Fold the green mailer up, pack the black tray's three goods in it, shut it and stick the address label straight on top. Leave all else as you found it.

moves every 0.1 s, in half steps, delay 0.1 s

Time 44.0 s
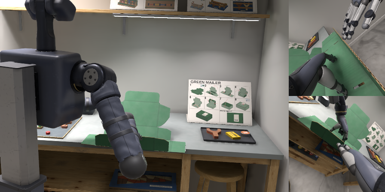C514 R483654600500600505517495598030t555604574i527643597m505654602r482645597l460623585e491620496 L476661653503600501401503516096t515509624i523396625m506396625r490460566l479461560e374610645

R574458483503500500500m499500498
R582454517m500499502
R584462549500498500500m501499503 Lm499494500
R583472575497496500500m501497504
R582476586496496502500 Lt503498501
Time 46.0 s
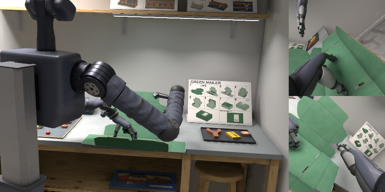C514 R538632640500600501509500600030t555604574i527643597m504654602r482645597l460623585e523605541 L476661653503600501401503517096t515510624i523396625m506396625r490460566l479461560e374610645

R508506506
hold
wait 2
Rt507495502i500497504m500499501r500499501
Rt522473517i499487514m501490509r501484513l500495505 Lt503498500
Rt518443535i498477520m501474518r503439522l503471518
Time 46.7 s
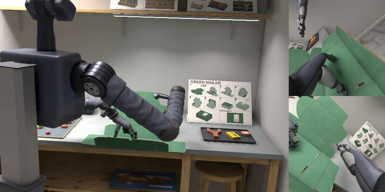C514 R539633640500600501509499600030t557603575i527643597m504653602r482645597l460623585e523605541 L476661653503600501401503517096t515510624i523396625m506396625r490460566l479461560e374610645

Rt489418546i497469522m502465520r506405495l513431509
Rt443409534i498478514m501467514r507417455l517424476
Rt447437516i499485508m501477506r507457449l512448460 Lt503499500
Rt461465500l507485467 Lt502501500m499493500
Rr500499492l504499486 Lt502503499
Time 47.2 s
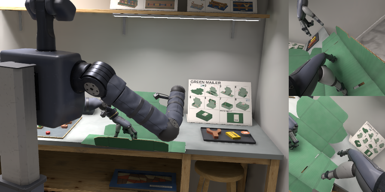C514 R539633640500600501509500600095t531500626i524609623m506611625r491541575l475539574e523605541 L476661653504600501401504517096t515509623i523396625m506396625r490460566l479461560e374610645

Rt493495498m500499500r500500497l502501494 L497530500498500509500t502505498
Rl501500497
Lm500492500
Rt499500500 Lm500491500
L496528499
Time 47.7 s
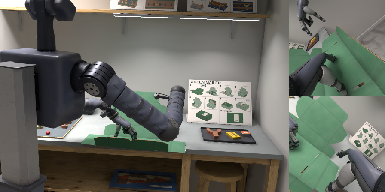C514 R539633640500600501509499600096t516487623i524606624m507606625r490540566l479539560e523605541 L477661653505600500401504517096t516513621i523396625m506397625r490460566l479461560e374610645

hold
Lt500501500
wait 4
Lm500491500
Lt500501500
hold
hold
Lm500491501
hold
Lt499500499
hold
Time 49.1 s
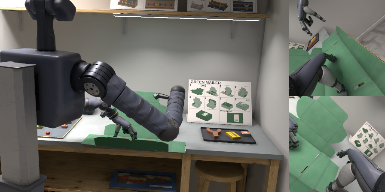C514 R539633640500600501509499600096t515488623i524606624m507606625r490540566l478539560e523605541 L476661653505600500401504516096t515513622i523396625m506396626r490460566l479461560e374610645

hold
hold
Lt500502500
hold
hold
Lt500501500
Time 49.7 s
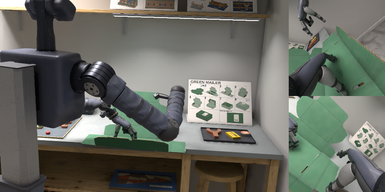C514 R539633640500600501509500600096t515488623i524606624m507606625r490540566l478539560e523605541 L476661653505600500401505516096t515514621i523396625m506396626r490460566l479461560e374611645

Lm500491499
Lt500500499
hold
Lt500499500
Lt500500501
Lm500498501
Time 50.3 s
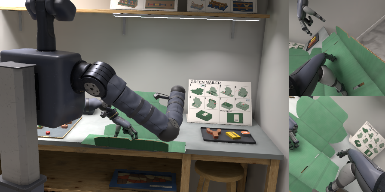C514 R539633640500600500509500600096t515488623i524606624m507606625r490540566l478539560e523605541 L477661653504600500401504516096t515514620i523396625m506391624r490460566l479461560e374611645

Lm500501502
Lt500498500i500501501m500503502
Lm500504502
Lm500505502
Lm500507502
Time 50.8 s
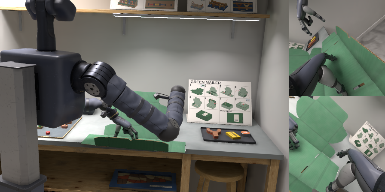C514 R539633640500600501509500600096t515488623i524606624m507606625r490540566l478539560e523605541 L477661653504600500401504516096t514515621i523397625m506389624r490460566l479461560e374610645

Lm501508503
Li501500500m501509503
Lm501510503
Lm500511503
Lm500512502
Li500499499m500513502
Lm500514502
Li500498499m501515502
Lm501516503
